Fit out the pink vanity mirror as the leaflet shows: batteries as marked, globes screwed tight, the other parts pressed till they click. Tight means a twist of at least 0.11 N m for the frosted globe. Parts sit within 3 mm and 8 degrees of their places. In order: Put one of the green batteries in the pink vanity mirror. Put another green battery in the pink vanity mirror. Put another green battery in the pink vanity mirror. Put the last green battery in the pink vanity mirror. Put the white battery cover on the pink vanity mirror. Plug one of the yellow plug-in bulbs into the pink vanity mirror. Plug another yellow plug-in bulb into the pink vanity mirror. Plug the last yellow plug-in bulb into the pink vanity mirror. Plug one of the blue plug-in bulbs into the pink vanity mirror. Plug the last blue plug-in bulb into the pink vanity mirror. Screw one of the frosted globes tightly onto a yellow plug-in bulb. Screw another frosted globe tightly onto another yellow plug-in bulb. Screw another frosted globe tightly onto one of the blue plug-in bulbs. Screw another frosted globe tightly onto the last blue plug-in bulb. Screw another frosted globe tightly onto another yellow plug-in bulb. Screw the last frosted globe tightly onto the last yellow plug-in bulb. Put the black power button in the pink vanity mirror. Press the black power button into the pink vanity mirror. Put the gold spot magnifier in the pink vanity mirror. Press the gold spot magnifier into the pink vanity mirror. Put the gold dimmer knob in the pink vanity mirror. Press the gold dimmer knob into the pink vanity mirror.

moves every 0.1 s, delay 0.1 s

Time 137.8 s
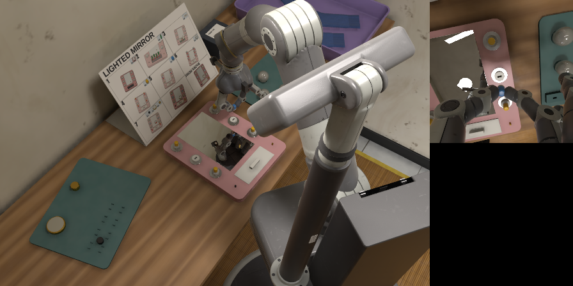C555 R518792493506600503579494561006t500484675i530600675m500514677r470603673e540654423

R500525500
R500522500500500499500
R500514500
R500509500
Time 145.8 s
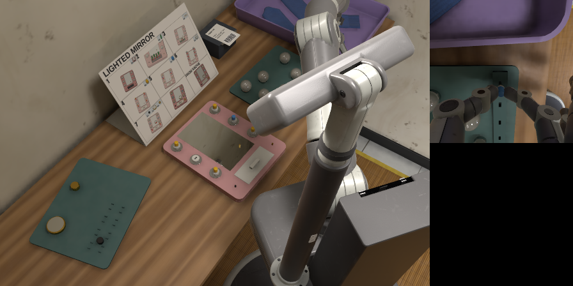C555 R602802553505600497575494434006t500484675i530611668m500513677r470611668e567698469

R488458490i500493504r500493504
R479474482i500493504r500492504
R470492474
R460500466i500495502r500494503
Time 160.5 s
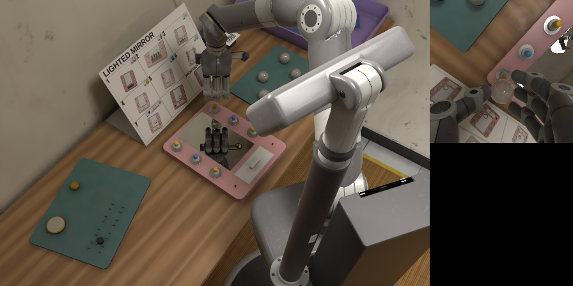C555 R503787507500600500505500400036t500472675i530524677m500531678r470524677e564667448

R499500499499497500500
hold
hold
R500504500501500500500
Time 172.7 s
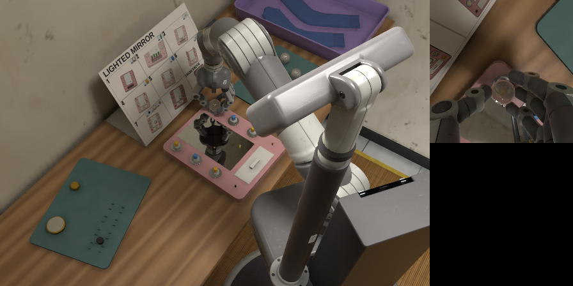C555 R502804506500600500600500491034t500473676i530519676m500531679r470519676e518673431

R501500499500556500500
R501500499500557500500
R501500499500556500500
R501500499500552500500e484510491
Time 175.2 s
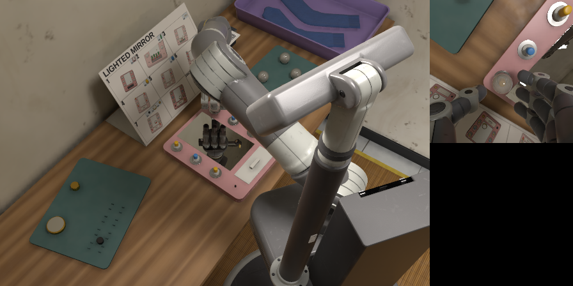C555 R502794506500600500496500400048t500463675i530535678m500535678r470535678e505678420

R520482519500479500500
R528494526500469500500
R536500534500461500500
R540500538500456500500
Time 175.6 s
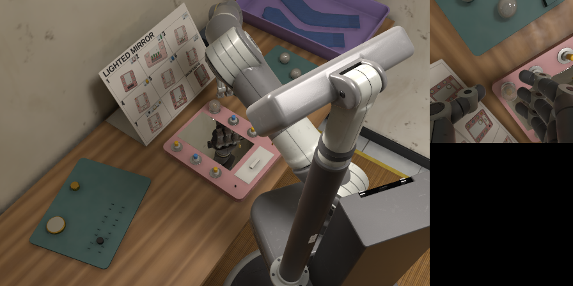C555 R512788515500600500534500406051t500462675i530536678m500536678r470536678e513674426

R542500539500454500500
R541500539500454501500
R541500538500454501500
R541500537501455500500
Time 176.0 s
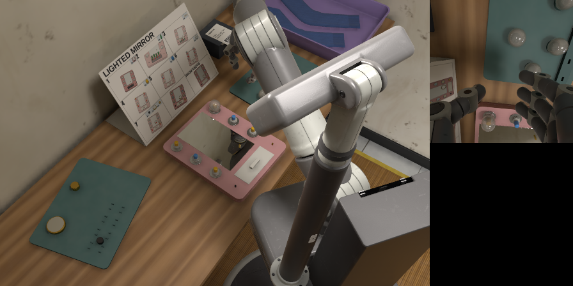C555 R531788533500600499587499451051t500462675i530536678m500536678r470536678e528676443

R540500537501455501500
R540500537501455501500
R541500538501456501500
R539500537501457500500
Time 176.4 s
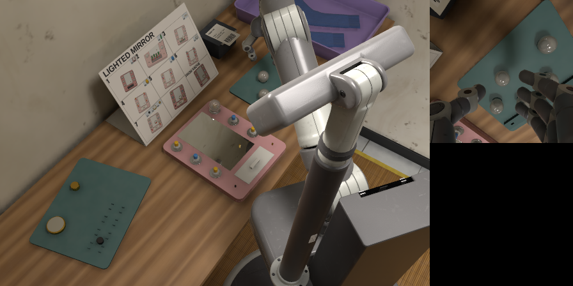C555 R549788550500600499598500518051t500462675i530536678m500536678r470536678e544682456

R537500535501459500500
R534500532500462500500
R530501528500467501500
R521504520501475501500
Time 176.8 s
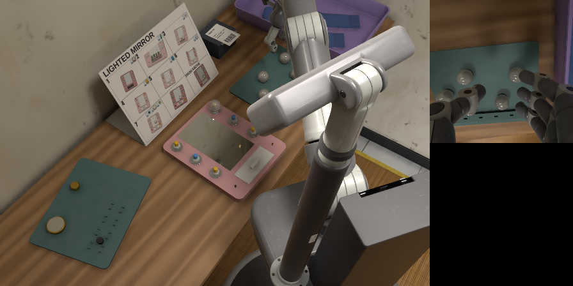C555 R564788565500600499570500571051t500462675i530536678m500536678r470536678e560696468

R512505512501485500500
R504503505501493500500
hold
R501499500
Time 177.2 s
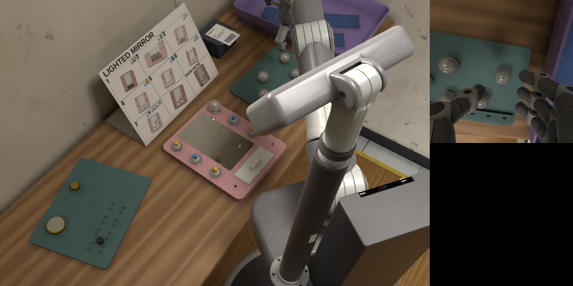C555 R569790569500600500554501584051t500462675i530536678m500536678r470536678e566705472

hold
hold
R500501500
R500506500
R500513500
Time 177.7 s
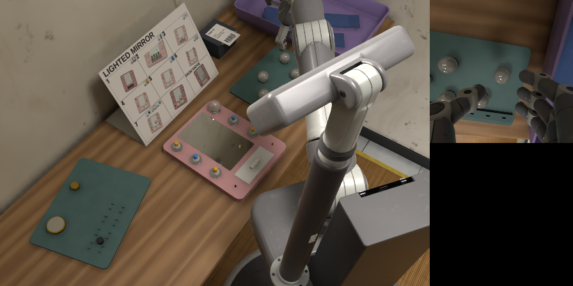C555 R569790569500600500555500584051t500462675i530536678m500536678r470536678e566705472

R500521500
R501527500500500499500
R501528500
R500525500
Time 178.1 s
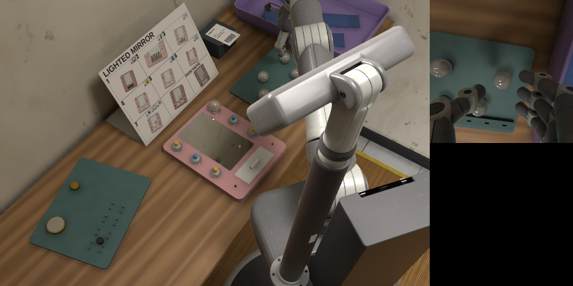C555 R569798569500600500555500584051t500462675i530536678m500536678r470536678e566709473

R500520500
R500514500t500503500i500496500m500495500r500496500
R500508500t500511500i500488500m500488500r500488500
R500504500i500488500m500488500
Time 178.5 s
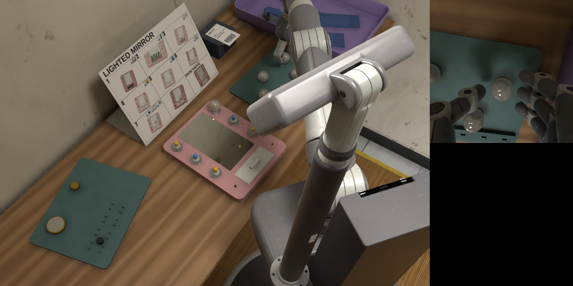C555 R570807569500600500555500584050t500462675i530536678m500536678r470536678e566713474

Rt500511501i500490500m500495500r500490500
Rt500498500m500500499
R500501500t500501499i500501500m500496499r500501500
Rt500503498i500500499m500493498r500501499
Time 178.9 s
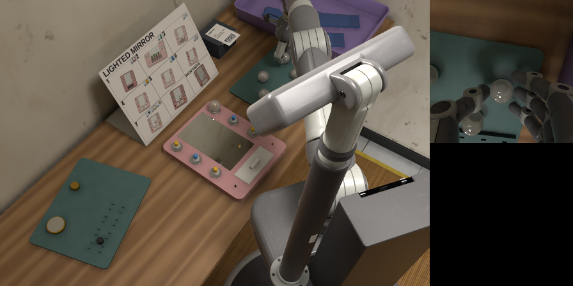C555 R569808569500600500555500584038t500469677i530524678m500531679r470524678e566713474

Rt500507498i500499499r500500499
hold
R500499500m500493499
R500496500
R500485500
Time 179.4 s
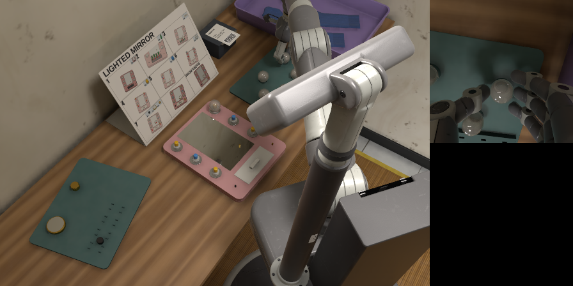C555 R569808569500600500555500584037t500470675i530523677m500530679r470524677e566713474

R500468500m500492498r500499500
R497456497500497500500
R493453493499492500500
R486465485499483500500
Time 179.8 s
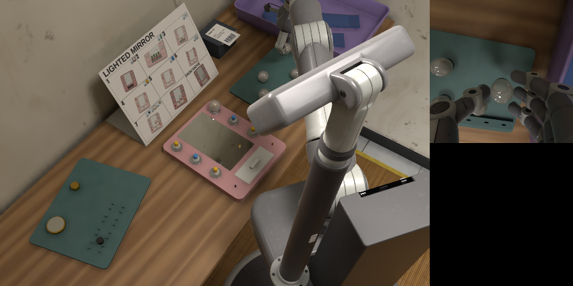C555 R569794568500600500552500586037t500470675i530523677m500530679r470523677e565706472

R478484477500473500500
R469496468500464500500
R463500462499456500500
R460500458499451499500
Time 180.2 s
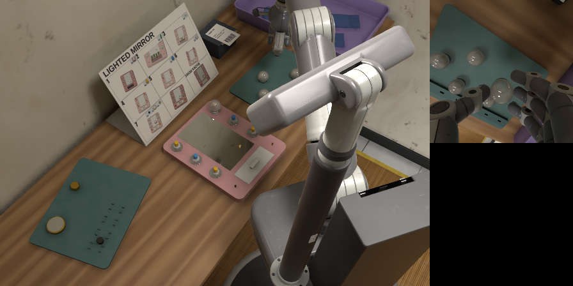C555 R558787557500600501508499600037t500470675i530523677m500530679r470523677e561689464

R459499457499450499500
R458499457499450500500
R458500457499450500500
R459500458499450500500
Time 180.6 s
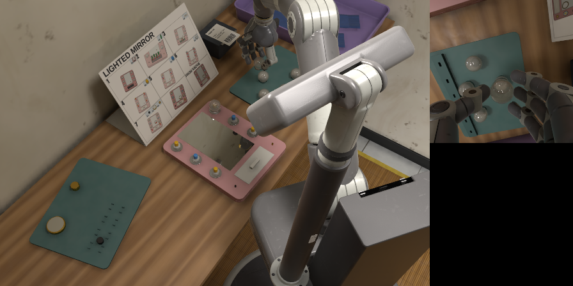C555 R539787538500600501436500577037t500470675i530523677m500530679r470523677e558673453

R460499458499451500500
R460500458499451500500
R459500458499450500500
R459500457499450500500
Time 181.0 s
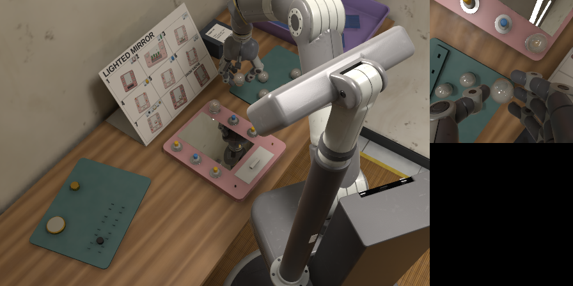C555 R521787519500600501401500510037t500470675i530523677m500530679r470523677e557665445

R459499457499451500500
R459500458500450500500
R459500458500450500500
R459500458499451500500
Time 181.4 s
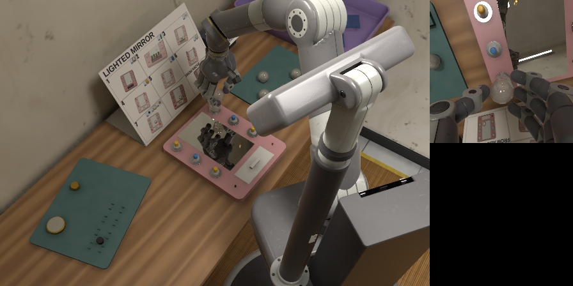C555 R503787500500600501422501437037t500470675i530523677m500530679r470523677e556660439

R460500458499451500500
R459500458499450500500
R459500457499450500500
R462500460499454501500
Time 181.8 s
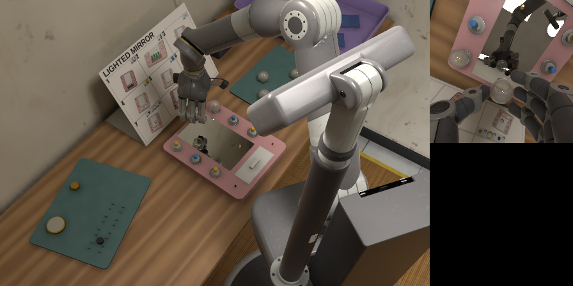C555 R485787481500600500488500401037t500470675i530523677m500530679r470523677e552659437

R467500466499461501500
R475500474500470501500
R484500483500480500500
R491500490500488500500
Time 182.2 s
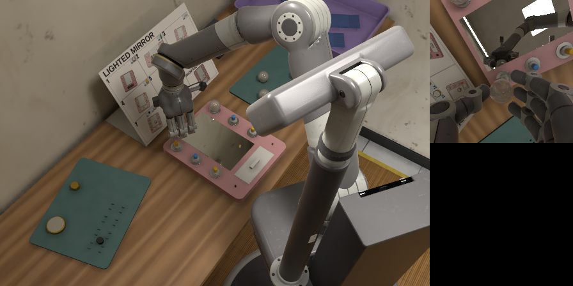C555 R472787467500600500542500409037t500470675i530523677m500530679r470523677e548661438

R496500496
hold
hold
R501504501t500508498i500498500m500490498r500499500
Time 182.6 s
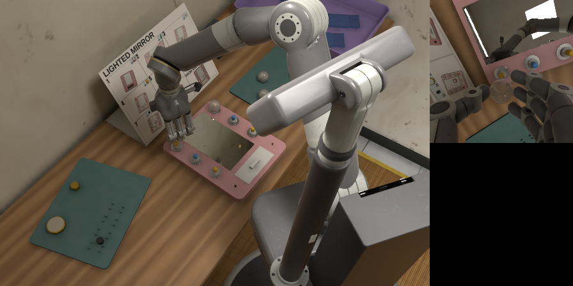C555 R470787466500600500548500412037t500470675i530523677m500530679r470523677e547661438

R501509500r500498500
R501516500499499500500
R500520500t500508498i500498500m500489497
R500520501500500500500
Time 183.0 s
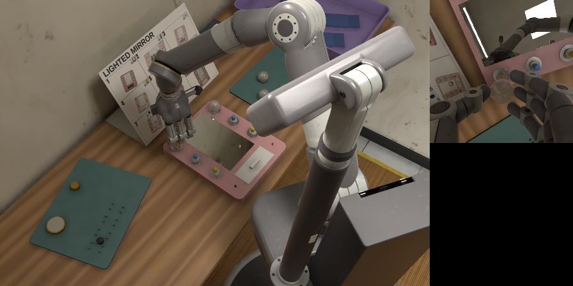C555 R471792466500600499548499413036t500471675i530521677m500530679r470521677e546663440

R501517500
R500513499
R500512500
R500509500
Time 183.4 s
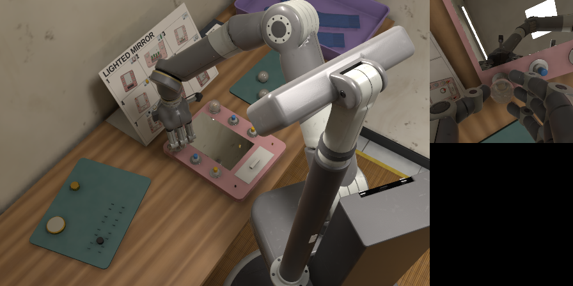C555 R471800466500600499548499412036t500471675i530520677m500530679r470521677e543667443

R500507500
R501505500
R501503500500502500500
R500502500500511500500
